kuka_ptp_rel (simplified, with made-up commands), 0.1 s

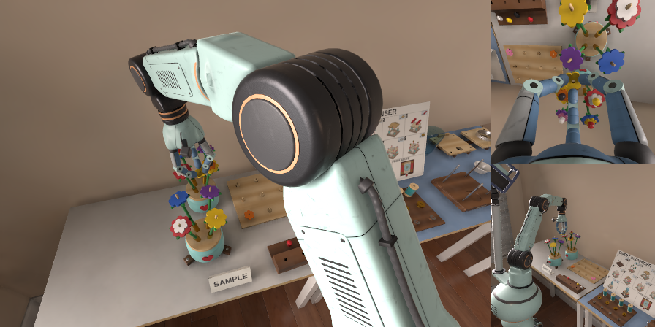R joints -24 28 73 -8 83 -35, 478 190 1093, -14 -16 -98, 46 86 -21, 20, tips 0 -16 147, 16 9 147, -17 10 147. Torso joints 281. Base. Head -16 46. Camera 50 188 1533, 67 -19 -72, -28 -96 0

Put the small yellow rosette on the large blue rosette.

PTP_REL {A1 -2.34, A2 1.83, A3 -3.56, A4 -0.20, A5 2.18, A6 1.71}
GRIP(5.2)
